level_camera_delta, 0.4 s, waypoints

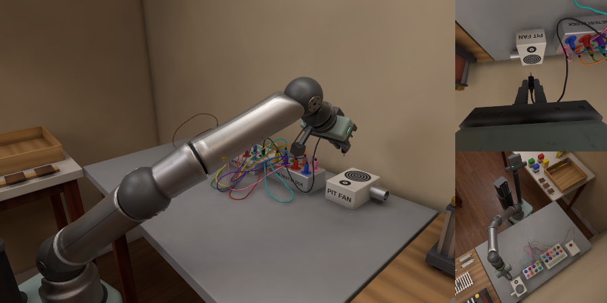R 274 282 731, 58 66 48, -63 -1 77, 12. Base. Camera 469, -1 37 93, 100 3 0

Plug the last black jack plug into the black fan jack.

R524569534484500518489 B500500500
